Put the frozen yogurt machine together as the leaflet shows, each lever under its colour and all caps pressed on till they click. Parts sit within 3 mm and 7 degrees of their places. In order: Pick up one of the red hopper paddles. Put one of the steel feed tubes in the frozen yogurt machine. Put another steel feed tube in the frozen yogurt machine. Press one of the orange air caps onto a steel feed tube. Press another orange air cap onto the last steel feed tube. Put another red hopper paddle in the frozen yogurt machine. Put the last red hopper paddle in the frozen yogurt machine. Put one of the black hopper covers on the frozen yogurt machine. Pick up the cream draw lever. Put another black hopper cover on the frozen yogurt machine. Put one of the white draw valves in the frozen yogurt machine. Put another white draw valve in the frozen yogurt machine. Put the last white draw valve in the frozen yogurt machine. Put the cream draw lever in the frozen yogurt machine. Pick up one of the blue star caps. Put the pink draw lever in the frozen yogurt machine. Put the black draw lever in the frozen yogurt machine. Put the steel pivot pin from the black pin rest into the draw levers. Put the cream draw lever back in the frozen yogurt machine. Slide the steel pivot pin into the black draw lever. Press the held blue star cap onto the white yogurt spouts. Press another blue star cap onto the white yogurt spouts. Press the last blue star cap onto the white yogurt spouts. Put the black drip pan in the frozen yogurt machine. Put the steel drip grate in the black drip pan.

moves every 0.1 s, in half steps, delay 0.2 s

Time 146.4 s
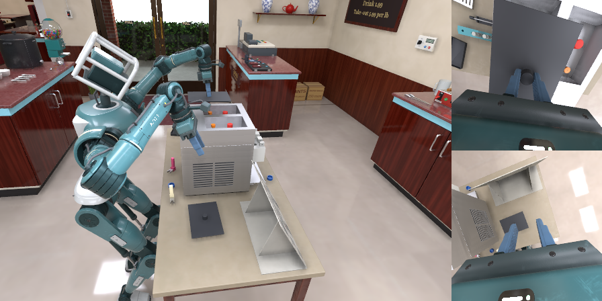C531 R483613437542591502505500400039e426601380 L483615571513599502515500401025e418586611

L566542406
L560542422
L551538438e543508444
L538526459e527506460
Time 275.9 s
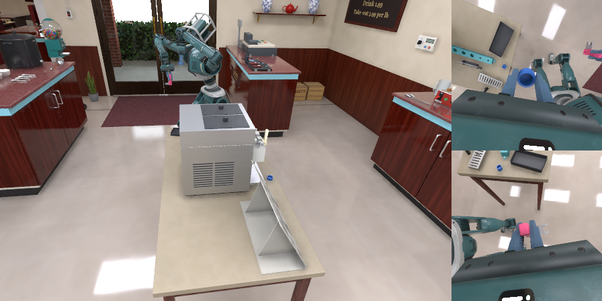C531 R391662806528580446411500454013e354596904 L422614744494600498478500598034e486597721

B436531453
B435532452
B434532452
B434533451
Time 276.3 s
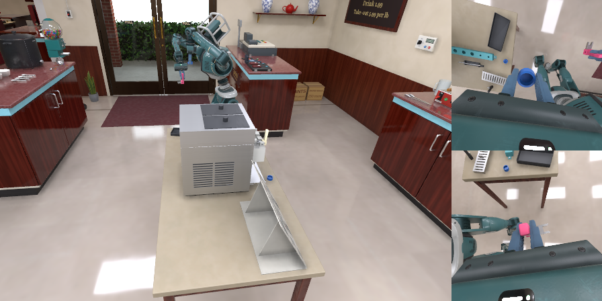C531 R417662817520580443406500467013e394596919 L439614751494600499492500600034e499597719

B433533450
B433533450
B432533451
B432533450
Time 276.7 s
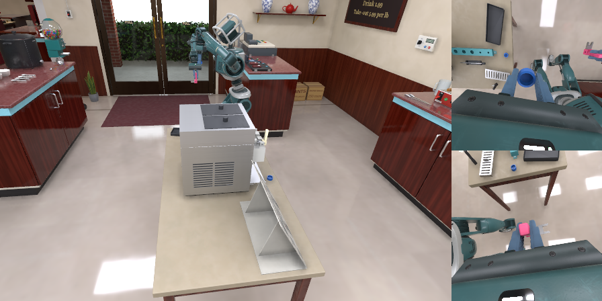C531 R445662824511580441402500481013e438596929 L457614756494600500507500600034e511597716

B432533450
B432533450
B432533450
B433533451
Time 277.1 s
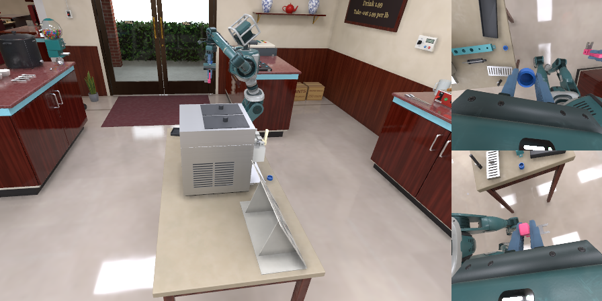C531 R475662827502580440400500497013e484596932 L476614758494600501522500597034e524597710

B435532452
B436532452
B436531453
B436531454
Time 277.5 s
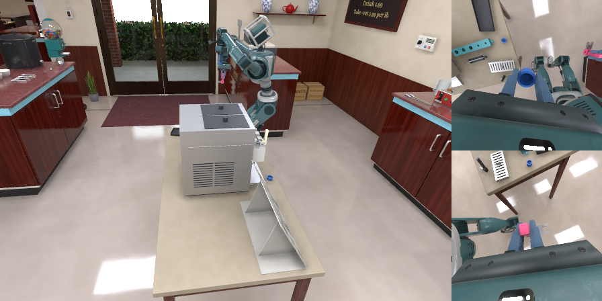C531 R504662825493580440401500512013e528596928 L495614757494600502537500593034e535597702

B438530455
B440529456
B441528457
B443527458
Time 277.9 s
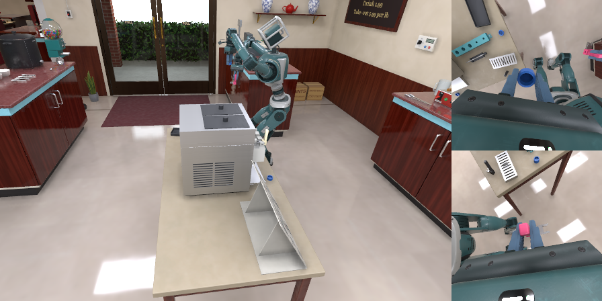C531 R527662821486580441403500524013e559596921 L510614754494600503548500588034e542597696

B445527459
B447526461
B449524463
B451523464
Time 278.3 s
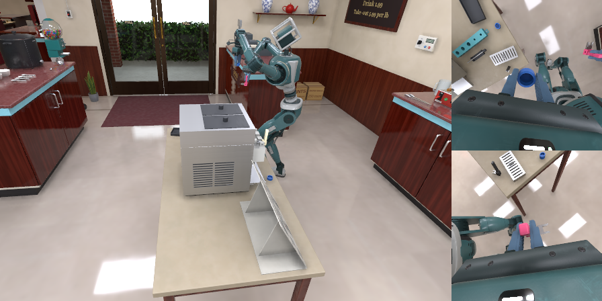C531 R553662812477580444407500537013e604596905 L527614749495600503560500580034e551597685

B453522466
B456521468
B459520470
B461518471
